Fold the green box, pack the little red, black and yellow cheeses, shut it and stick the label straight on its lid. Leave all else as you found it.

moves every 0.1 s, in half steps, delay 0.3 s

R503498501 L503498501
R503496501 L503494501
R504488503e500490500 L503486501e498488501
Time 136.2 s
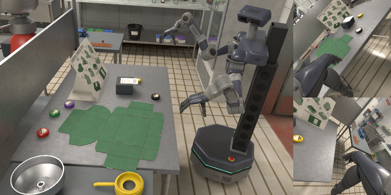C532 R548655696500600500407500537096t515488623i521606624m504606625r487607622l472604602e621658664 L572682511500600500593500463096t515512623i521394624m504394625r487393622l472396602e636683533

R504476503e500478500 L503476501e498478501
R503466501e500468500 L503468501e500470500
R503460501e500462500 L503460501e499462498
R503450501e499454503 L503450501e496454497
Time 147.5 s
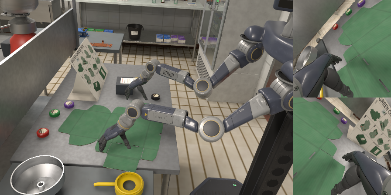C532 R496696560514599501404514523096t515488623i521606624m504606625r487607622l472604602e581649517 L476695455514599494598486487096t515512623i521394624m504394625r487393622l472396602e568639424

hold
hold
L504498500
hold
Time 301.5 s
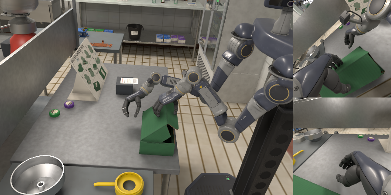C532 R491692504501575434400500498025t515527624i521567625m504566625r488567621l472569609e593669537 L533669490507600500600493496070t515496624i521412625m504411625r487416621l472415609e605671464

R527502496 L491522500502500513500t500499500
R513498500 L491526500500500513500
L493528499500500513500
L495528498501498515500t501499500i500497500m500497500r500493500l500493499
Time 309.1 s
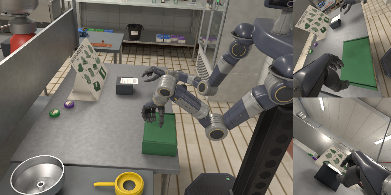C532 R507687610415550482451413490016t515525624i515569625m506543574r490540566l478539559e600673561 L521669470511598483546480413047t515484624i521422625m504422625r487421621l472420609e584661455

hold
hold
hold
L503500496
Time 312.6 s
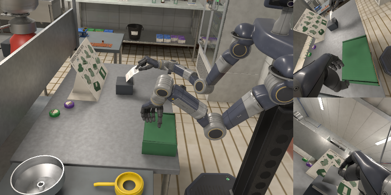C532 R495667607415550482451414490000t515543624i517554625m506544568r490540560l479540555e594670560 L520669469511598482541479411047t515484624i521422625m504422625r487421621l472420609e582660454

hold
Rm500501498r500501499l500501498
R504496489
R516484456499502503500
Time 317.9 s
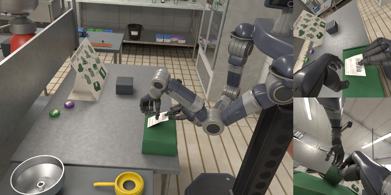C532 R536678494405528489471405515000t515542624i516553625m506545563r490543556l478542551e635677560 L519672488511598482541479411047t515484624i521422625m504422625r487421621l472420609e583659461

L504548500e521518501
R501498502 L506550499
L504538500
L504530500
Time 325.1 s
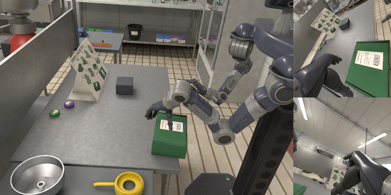C532 R558666541405528489471405515072t515487623i516605624m507544574r490540566l478539560e660650599 L527668467504600497566495425096t515512623i521394624m504394626r487393622l472395602e594668455

L521486418514470511500
L519490430511474508500
L511494463504486504500
hold
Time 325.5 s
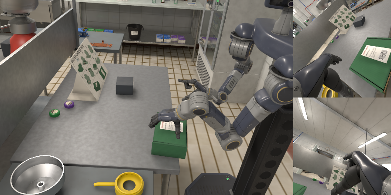C532 R558666541405528489471405515072t515487623i516605624m507544574r490540566l478539560e660650599 L532665447494599508583510445096t515512623i521394624m504394626r487393622l472395602e601672449

hold
hold
hold
hold
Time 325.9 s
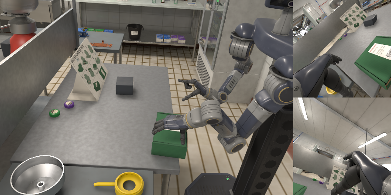C532 R558666540405528489471405515072t515487623i516605624m507544574r490540566l478539560e660650599 L533664441490599511587514453096t515512623i521394624m504394626r487393622l472395602e602673449

R504500498
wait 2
Rt500503501i499498501 L521508537506494508500
Rt500511501i499489501 L539518574513490513500
Rt500511501i500488501 L549520585515488517500
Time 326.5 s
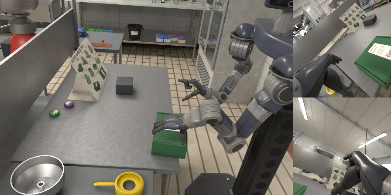C532 R558666540405528489471405515072t515487623i516605624m507544574r490540566l478539560e660650599 L533664441490599511587514453096t515512623i521394624m504394626r487393622l472395602e602673449

Rt500512500i500487500 L549518585513488518500
Rt500512500i500488500 L547518586513488518500
Rt500513500i500487500 L545520585515488517500
Rt500514500i500487500 L546520582515488517500
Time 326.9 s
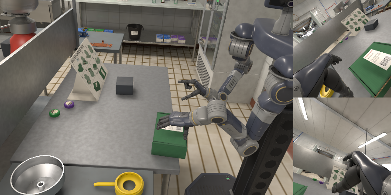C532 R558666540405528489471405515058t515496624i515595625m507544574r490540566l478539560e660650599 L539667454481597517588525460096t515512623i521394624m504394626r487393622l472395602e622678449

Rt500512500i500488500 L546520582515488517500
Rt500510500i500488500 L542528580515488517500
Rt500509500i500488500 L537538573513490516500
Rt500509500i500489500 L523554551510494511500
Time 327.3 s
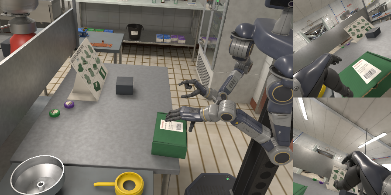C532 R558666540405528489471405515033t515513624i515578625m507544574r490540566l478539560e659650599 L550672476465590525587541473096t515512623i521394624m504394626r487393622l472395602e657673433

Rt500509500i500495500 L509564527505498506500
Rt500501500 L496566509
Rt500504499i501493498m500500499r500500499l501500499 L486558503
Rt500502500i500499500m500500501r500500501l501500500 L471536501
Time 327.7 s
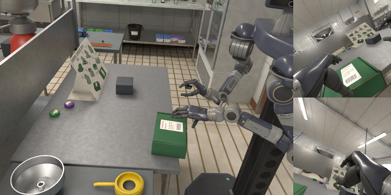C532 R558666540405528489471405515017t515523624i515565626m507544574r490540566l478539560e659650599 L556679489456585529584551482096t515512623i521394624m504394626r487393622l472395602e666668430

Rt500504500m500500501 L458516501
Rt500503501r500500501 L447504502
Rt500502500i500498500 L437500500500500500500
Rt500506498i501493498m500500498r500500498l500501498 L433500500
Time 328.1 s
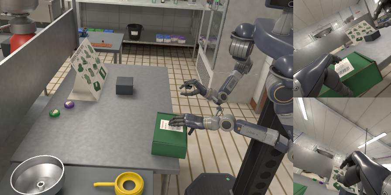C532 R558666540405528489471405515009t515528624i516560625m507544574r490540566l479539559e660650599 L552692490455584530584552483096t515512623i521394624m504394626r487393622l472395602e663670432

Rt500501500i500501500m499500500r500501500l500501500 L433500500
Ri500502500r500501500 L435498499t499497501
Rm500500501r500500501l500500501 L437498500
L448498499t499496501
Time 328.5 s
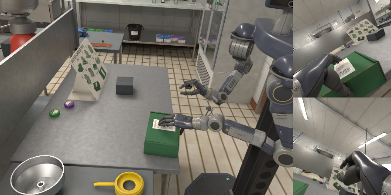C532 R558666540405528489471405515003t515533624i516558624m507544574r490540565l479539559e660650599 L538692491455584530584551482096t516514622i521394624m504394626r487393622l472395602e650676436

R500504496500498500500 L462496499500500500500
R491528482506492495500 L486478498498500496500t499496501
R479554468513486487500 L504460500496498493500
R476564461517484485500e471522496 L505460502492498484500
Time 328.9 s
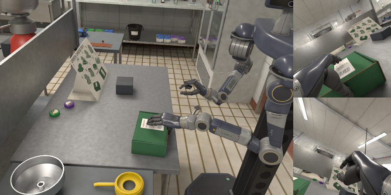C532 R558666541405528489471405515007t515531625i516561625m506544575r490540566l479540559e660650599 L526692491455584530584551482096t515513623i521394624m504394626r487393622l472395602e641678440

R475566459517482485500e467522496 L497472504486498476500t500501500
R475566459516482483500e469524491 L489478505484496472500t501502500
R474562457514484484500e471526487 L487482504486496471500
R479554453512488487500e473530478 L488482504485496470500
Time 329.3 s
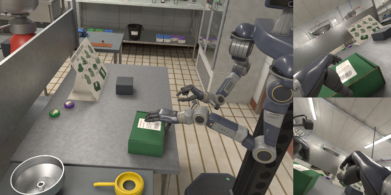C532 R554679533409538482462408502007t515531625i516561625m506544575r490540566l479540559e653655598 L525685491463589526589542481096t514510624i521394624m504394626r487393622l472395602e632679445

R485544447507492492500e476532470 L487482502485496470500t500501500
R489532443504496496500e479534463 L488482504486496471500
R490524440 L488484504484498472500e428472545
R493520441500498500500 L488482504484498472500
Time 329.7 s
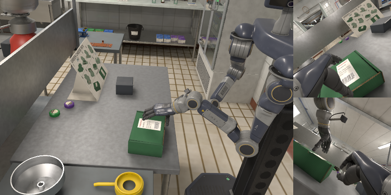C532 R549691524415548477453412489007t515531625i516561625m506544575r490540566l479540560e649659595 L522682492481597515596522480096t515512623i521394624m504394626r487393622l472395602e619677451

R495518445 L488484504487496473500
R496510466 L494490501492498484500
R501502488 L500496500497500495500
hold
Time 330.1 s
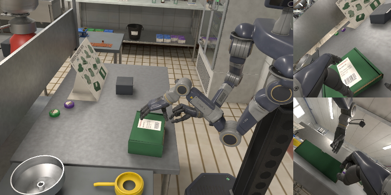C532 R546698512417550476452413487007t515531625i516561625m506544575r490540566l479540559e644667586 L520679492503600504598498481096t515512623i521394624m504394626r487393622l472395602e603671460

hold
L502498499
hold
R500500500
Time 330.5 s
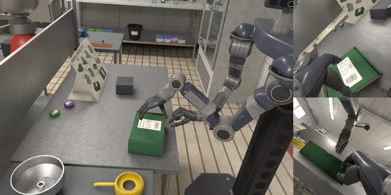C532 R546699507417550476452413486007t515531625i516561625m506544575r490540566l479540560e643669583 L519678492510599500598490482096t515512623i521394624m504394626r487393622l472395602e598669462

hold
hold
R502498499
hold
hold
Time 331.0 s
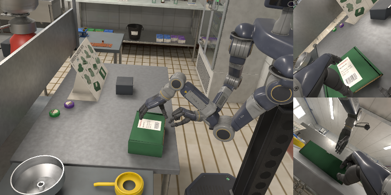C532 R545699507417550476452413486007t515531625i516561625m506544575r490540566l479540559e643669583 L519677492510599500598490482096t515512623i521394624m504394626r487393622l472395602e598668462

R494500492500506500500 L503516492500508500500
R485500483500510500500 L504534487500514500500
R480498479502512499500 L504534487500510500500
R482498482502510499500 L503526492500506500500
R490498489501506502500 L504522496500504500500
L508518498
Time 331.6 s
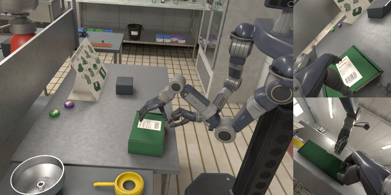C532 R544699506416550479451413489007t515531625i516561625m506544575r490540566l479540560e642671579 L520681491510599499597490477096t515512623i521394624m504394626r487393622l472395602e599670461

L517510498
L530506496
L538506495
L538506495m501504501
